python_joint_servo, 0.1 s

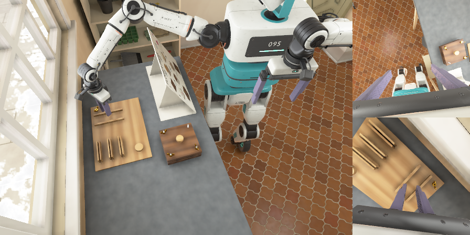R joints 29 114 -76 74 -52 57 -3, 167 -733 892, 0 1 -100, -71 -71 -1, 30. L joints 122 3 -87 82 -59 98 -97, 369 -56 1165, 0 0 -100, 0 -100 0, 128. Torso joints 382. Base. Camera 832 -431 1769, -56 4 -83, 8 100 -1
right.servo_j([0.503, 1.985, -1.321, 1.299, -0.903, 1.001, -0.050])
right.gripper.move(0.030)
left.servo_j([2.127, 0.045, -1.519, 1.431, -1.025, 1.711, -1.700])
left.gripper.move(0.128)
torso.move(0.382)
base.move(0.000, 0.000, 0.000)

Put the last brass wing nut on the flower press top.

right.servo_j([0.602, 1.907, -1.464, 1.042, -0.833, 1.069, -0.485])
left.servo_j([2.127, 0.043, -1.519, 1.428, -1.026, 1.712, -1.701])
